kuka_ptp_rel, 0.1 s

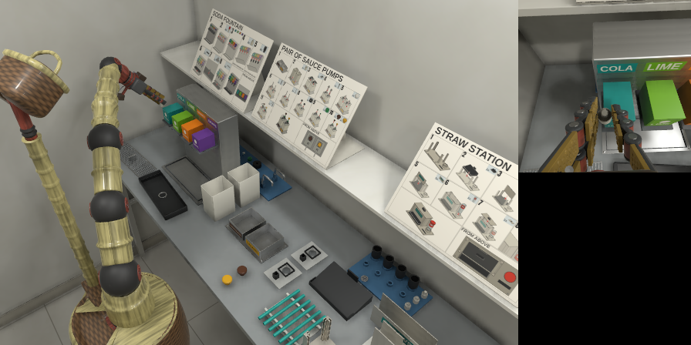R joints -62 33 15 40 -36 75 67, 554 647 374, 64 -1 -77, -1 -100 1, 20. Torso joints 151. Base. Camera -133 -950 1398, 46 60 -65, 79 -62 -2

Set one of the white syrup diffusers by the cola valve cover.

PTP_REL {A1 0.04, A2 -0.41, A3 0.43, A4 0.48, A5 -0.13, A6 -0.59, A7 0.40}
GRIP(16.2)
